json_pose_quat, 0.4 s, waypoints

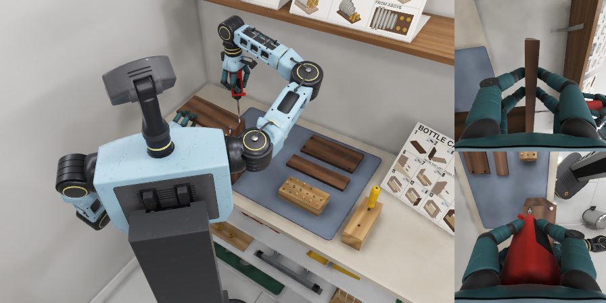R 498 -244 462, -1 -1 -100, -71 70 0, 16, tips 19 -16 129, 19 16 130, -19 18 130, -19 -18 129. L 558 -60 301, 75 -66 4, -9 -4 99, 8, tips 19 13 130, 19 -12 130, -19 -12 130, -19 12 130. Base. Camera -658 -131 1291, 71 -3 -71, -12 -99 -8
{"right": {"position": [0.498, -0.244, 0.462], "rotation": [0.008, 0.386, -0.923, 0.004], "gripper": 0.016, "thumb": [0.019, -0.016, 0.129], "index": [0.019, 0.016, 0.130], "middle": [-0.019, 0.018, 0.130], "ring": [-0.019, -0.018, 0.129]}, "left": {"position": [0.558, -0.060, 0.301], "rotation": [0.644, 0.644, 0.253, 0.326], "gripper": 0.008, "thumb": [0.019, 0.013, 0.130], "index": [0.019, -0.012, 0.130], "middle": [-0.019, -0.012, 0.130], "ring": [-0.019, 0.012, 0.130]}, "base": [0.000, 0.000, 0.000]}

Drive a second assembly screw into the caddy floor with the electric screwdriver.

{"right": {"position": [0.498, -0.245, 0.456], "rotation": [0.009, 0.382, -0.924, 0.003], "gripper": 0.001, "thumb": [0.016, 0.012, 0.113], "index": [0.023, -0.025, 0.101], "middle": [-0.016, -0.028, 0.091], "ring": [-0.016, 0.028, 0.090]}, "left": {"rotation": [0.646, 0.643, 0.254, 0.325], "gripper": 0.000, "thumb": [0.019, -0.017, 0.113], "index": [0.019, 0.031, 0.091], "middle": [-0.019, 0.030, 0.097], "ring": [-0.019, -0.032, 0.091]}}
